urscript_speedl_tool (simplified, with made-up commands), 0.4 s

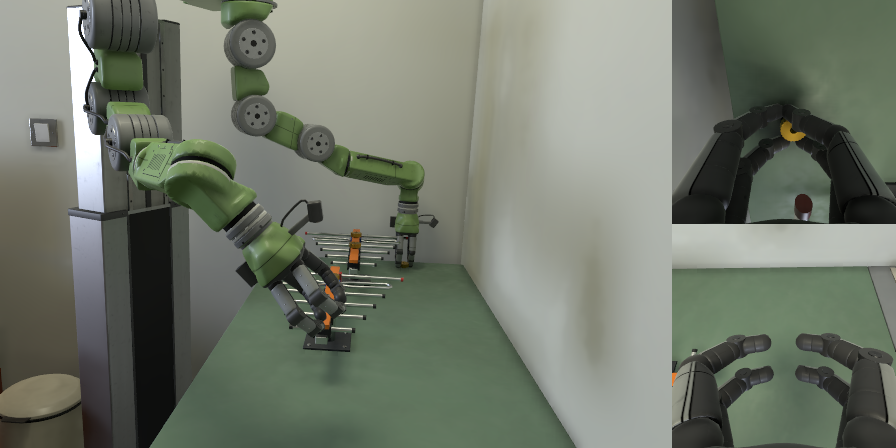R 8 267 678, 70 72 -3, -4 0 -100, 22, tips 19 -19 131, 18 19 131, -18 19 131, -18 -19 131. L 217 429 1545, -1 100 0, -6 0 -100, 0, tips 19 4 147, 18 -7 147, -18 0 144, -18 21 145. Base. Camera 444, 1 20 98, 100 -4 0

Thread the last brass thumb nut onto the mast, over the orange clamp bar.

right: speedl(in_tool([0.000, 0.000, 0.000, 0.00, 0.00, 0.00]), a=5)
right: rq_move(209)
right: set_thumb([0.000, 0.000, 0.000])
right: set_index([0.000, 0.000, 0.000])
right: set_middle([0.000, 0.000, 0.000])
right: set_ring([0.000, 0.000, 0.000])
left: speedl(in_tool([0.102, 0.031, 0.000, 0.00, 0.00, 0.00]), a=5)
left: rq_move(255)
left: set_thumb([0.000, -0.004, -0.002])
left: set_index([0.000, 0.009, -0.002])
left: set_middle([0.000, 0.005, -0.002])
left: set_ring([0.000, -0.005, -0.002])
set_base([0.000, 0.000, 0.000])
